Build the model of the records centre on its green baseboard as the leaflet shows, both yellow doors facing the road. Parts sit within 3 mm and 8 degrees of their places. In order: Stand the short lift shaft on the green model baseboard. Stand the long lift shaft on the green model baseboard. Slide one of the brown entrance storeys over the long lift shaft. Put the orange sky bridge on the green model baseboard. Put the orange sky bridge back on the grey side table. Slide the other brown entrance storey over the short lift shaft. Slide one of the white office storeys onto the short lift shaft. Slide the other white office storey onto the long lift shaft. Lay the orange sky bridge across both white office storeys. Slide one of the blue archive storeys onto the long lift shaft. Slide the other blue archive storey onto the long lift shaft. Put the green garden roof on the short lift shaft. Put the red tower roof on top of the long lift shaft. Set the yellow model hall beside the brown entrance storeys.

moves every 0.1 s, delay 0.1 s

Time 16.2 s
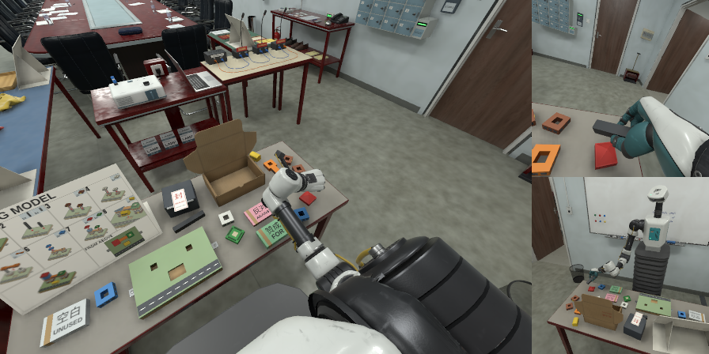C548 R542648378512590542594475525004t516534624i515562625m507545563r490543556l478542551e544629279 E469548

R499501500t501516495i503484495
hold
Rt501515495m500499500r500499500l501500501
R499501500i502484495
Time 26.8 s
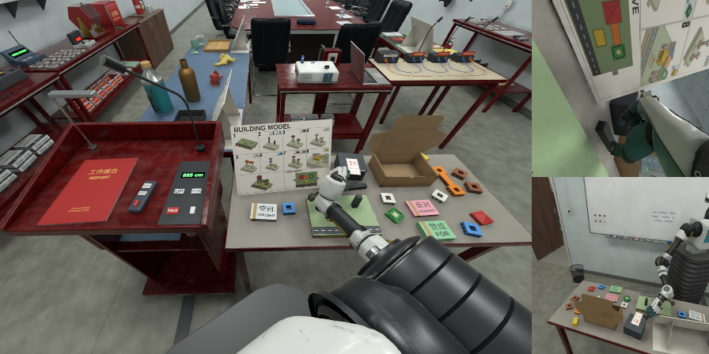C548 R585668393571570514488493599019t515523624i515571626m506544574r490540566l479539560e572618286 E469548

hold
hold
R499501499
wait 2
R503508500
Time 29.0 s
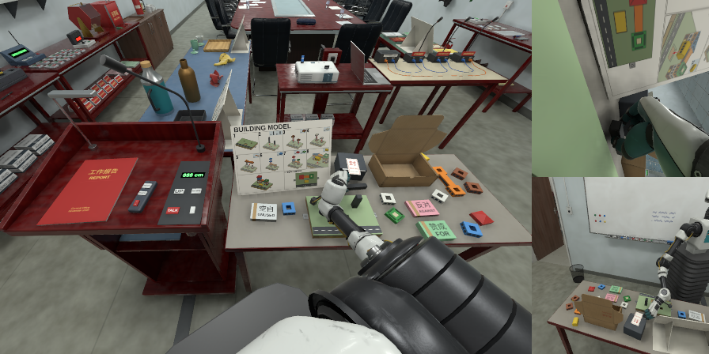C548 R588674393571569514487493599004t515533624i516561625m507544570r490540561l479539555e570619288 E469548

R499479500t504534484i506466482m500500497r500500497l500500498
R499483499
R500489499t504532485i506468484m500500497r500501498l500501498
R500495500
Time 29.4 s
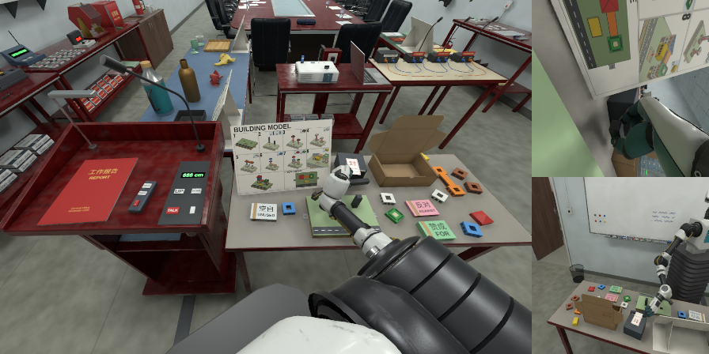C548 R588666393571569514487493599004t515533624i516561625m507544566r491540558l479539553e574617287 E469548

Rt504531486i506469485m500500497
Rm500501498r499501499l500501499
hold
R498500499501500500500t503530487i506470486r499501499l500501499
R497498497502502502500r500501499
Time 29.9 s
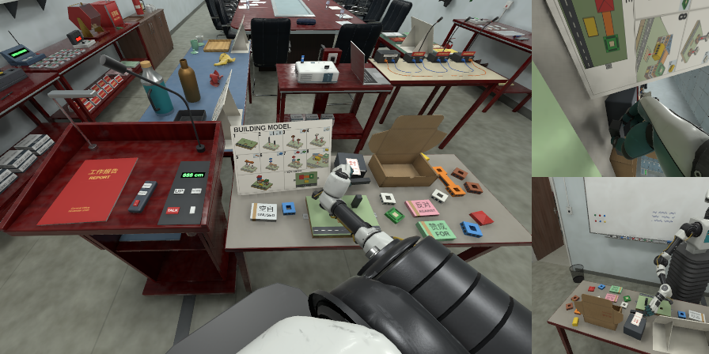C548 R588665394571569514487493599005t515533624i515561625m507545563r490541557l479541551e575616287 E469548

R496497495504505505500t503529487r500502499l500501500
R494494494507507507500
R491491492509509509500
R490490491510509511500
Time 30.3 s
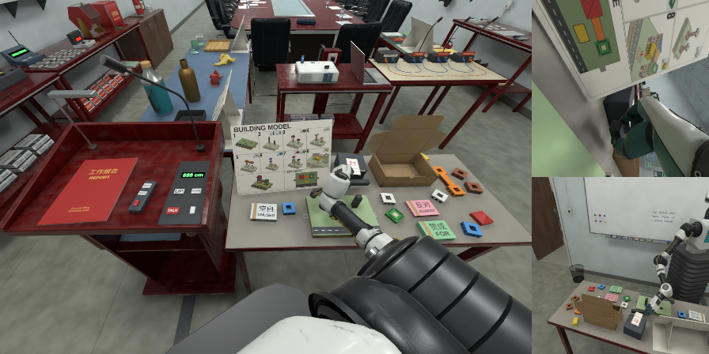C548 R586664392567573514494486599005t515533624i515561625m507545563r490543556l478542551e576616285 E469548

R490489490511509511500
R490488490512509511500
R489487491512509511500
R489488491512508510500
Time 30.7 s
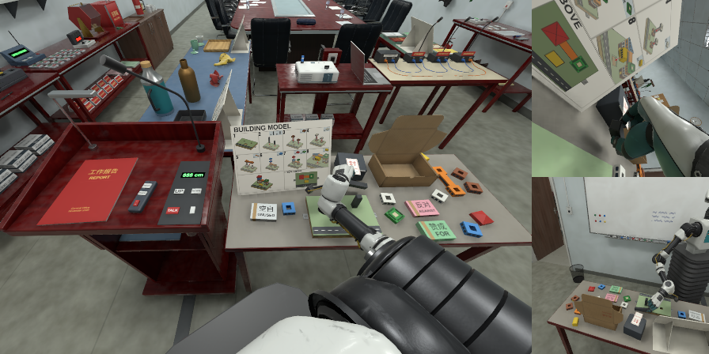C548 R582659388556581519510471595005t515533624i515561625m507545563r490543556l478542551e580615281 E469548

R490488491512508510500
R490488491511508511500
R490489492511508512500
R490490492511508512500
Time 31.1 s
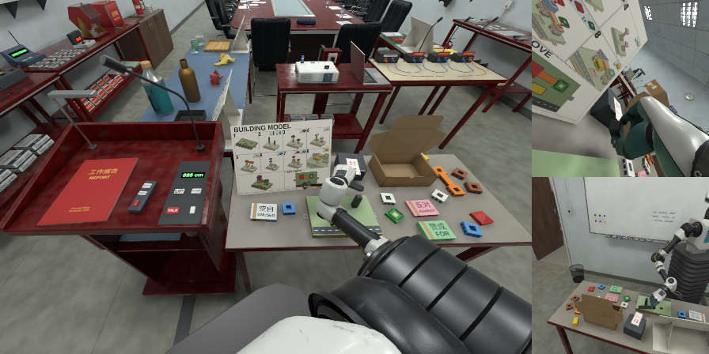C548 R577654385545585527527458587005t515533624i515561625m507545563r490543556l478542551e583614278 E469548

R491490492511508512500
R491490492510508512500
R492491492510508512500
R491492492510509512500
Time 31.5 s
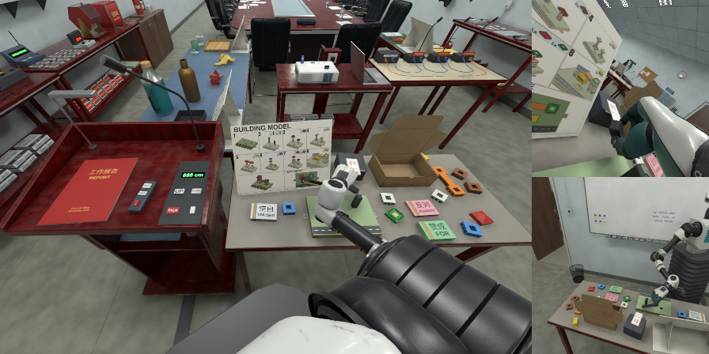C548 R573650382533587536545452575005t515533624i515561625m507545563r490543556l478542551e585613275 E469548

R491492491509509512500
R492492491509509512500
R493492491509509513500
R492493490508510513500
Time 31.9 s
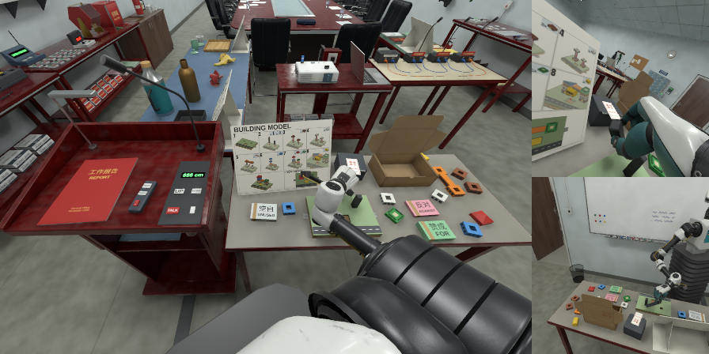C548 R569646379522586545563452561005t515533624i515561625m507545563r490543556l478542551e585614273 E469548

R492493490508510513500
R492493490507511512500
R493494490507511512500
R493495490507511512500
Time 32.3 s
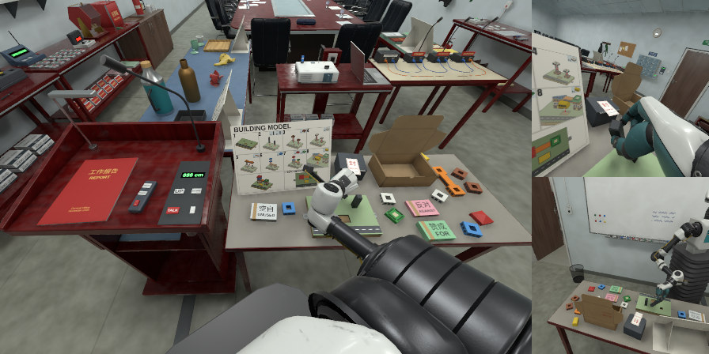C548 R567643375514584552578458547005t515533624i515561625m507545563r490543556l478542551e584615271 E469548

R493495489507511513500
R493496490506511513500
R493498490506511512500
R493499490506512512500
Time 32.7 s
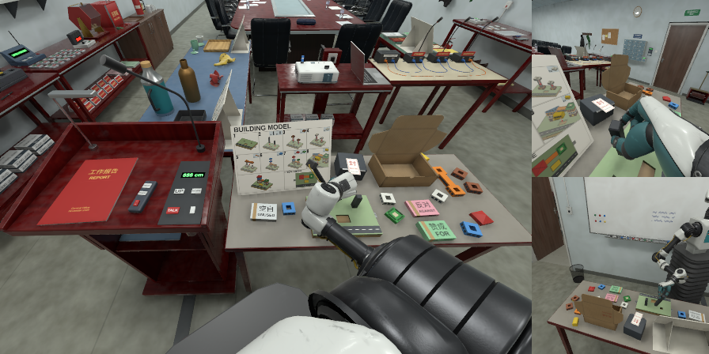C548 R563640371507580559592472527005t515533624i515561625m507545563r490543556l478542551e581618269 E469548

R494501490505512513500
R494505491504512513500
R495508492504511511500
R496510494503508508500
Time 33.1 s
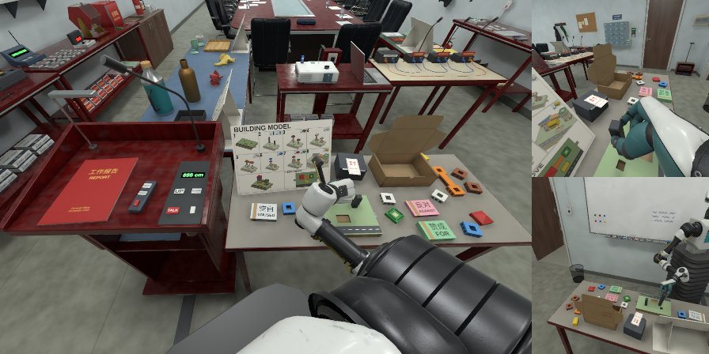C548 R561640367503576565599489508005t515533624i515561625m507545563r490543556l478542551e577621267 E469548

R497510496501506506500
R498507498
R498504499500501501500
hold
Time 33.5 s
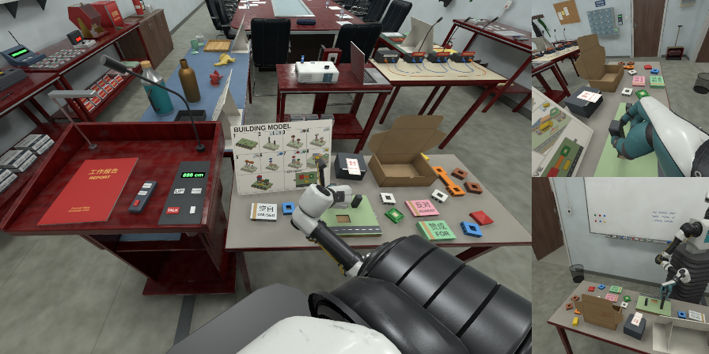C548 R560644365502575567600499499005t515533624i515561625m507545563r490543556l478542551e574623266 E469548

hold
R499501500500500500500
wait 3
R499502500502501500500
R499504500504501500500
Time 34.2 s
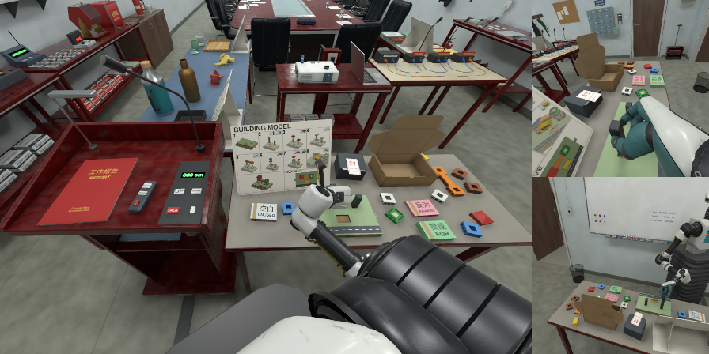C548 R560644365502574567600499498005t515533624i515561625m507545563r490543556l478542551e573623266 E469548

R499506500
R499506500501500500500
R499507500
R499508499
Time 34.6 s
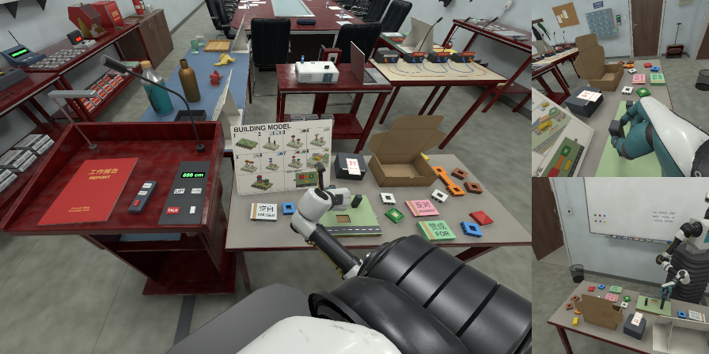C548 R560647366502572569600499497005t515533624i515561625m507545563r490543556l478542551e572624265 E469548

R499512499
R499514500
R499511500
hold
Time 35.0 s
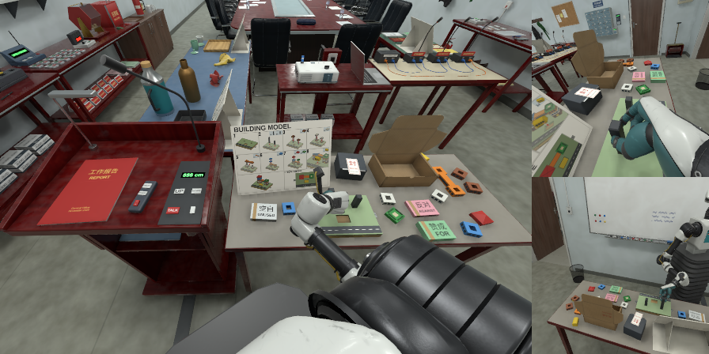C548 R560652366502572569600499497005t515533624i515561625m507545563r490543556l478542551e570624263 E469548

R499502499
hold
hold
R499502500501500500500t501515495i503484494
Rt499500500i500499500
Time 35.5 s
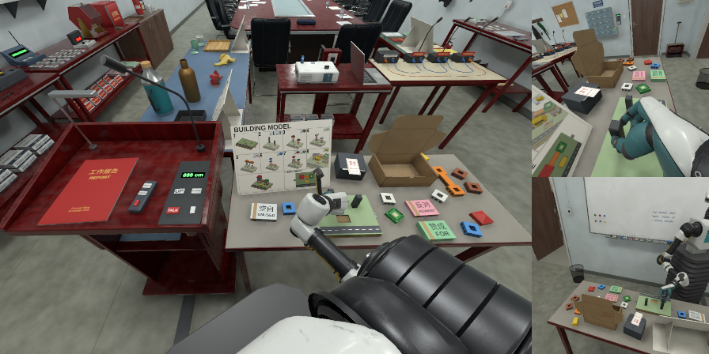C548 R560652365502572569600499497005t515533624i515561625m507545563r490543556l478542551e570625263 E469548

Rt500498500i500502500
Rt500496500i500504500
Rt500493500i500507500m500500502r500499502l500499501
R499500500t500493500i500507500m500500504r500498505l501498505
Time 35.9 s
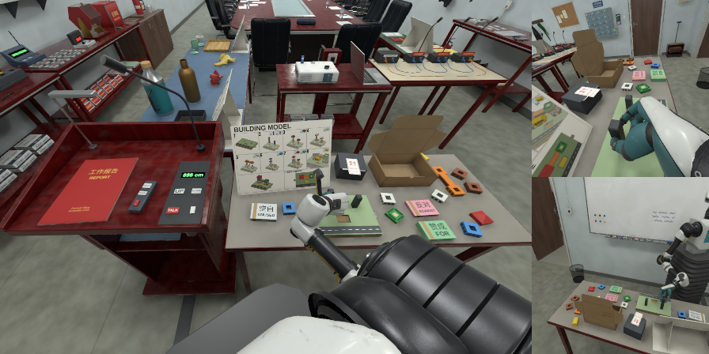C548 R560652365502571570600500497009t515530624i516564625m507545563r490543556l478542551e570625262 E469548

Rt500496500i499503500m500500506r500499504l500499503
Rm500500506r500498506l501499505
Rm499500505r500499505l501499504
Rr500499504
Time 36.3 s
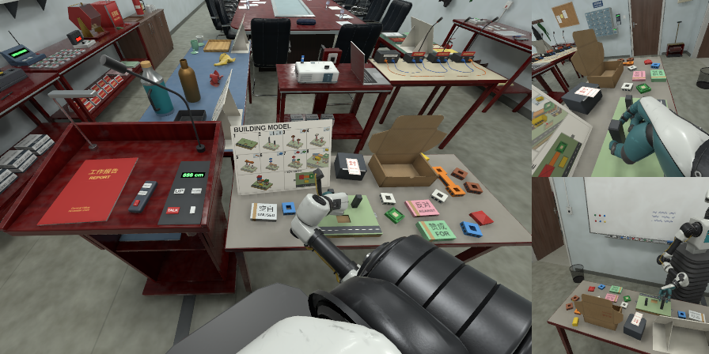C548 R560652365502571570600500497018t515524624i515570625m507545569r490541561l478540555e570625262 E469548

Rm500500502r500500502l500500502
Rm500500502
R499500500r500500501l500500501
Rm500500501
R499497497m500499501
R499491492
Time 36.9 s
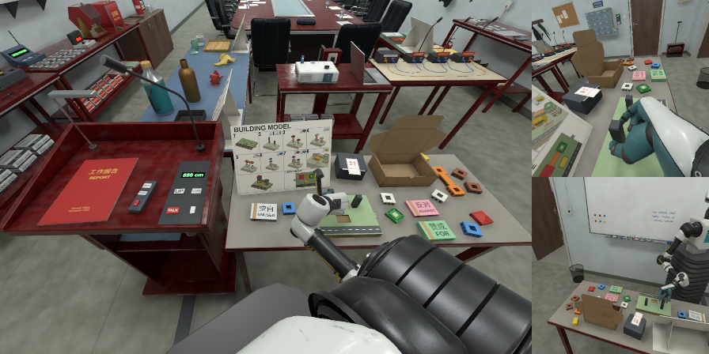C548 R560652365502571570600500497018t515524624i515570625m506544573r490540566l479539559e570625263 E469548

R499486487t500488500i500512500
R498483484t500484500i500516500m500500501
R493484483501497500500
R486486484502494500500
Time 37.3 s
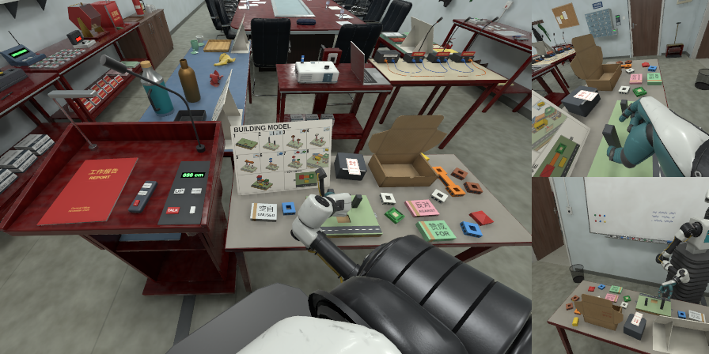C548 R559646360502571570600500498036t515512624i515582626m506543574r490540566l479539559e573623260 E469548

R479489484503490501500
R472493485503486503500
R468496487503484504500
R465497488504483504500
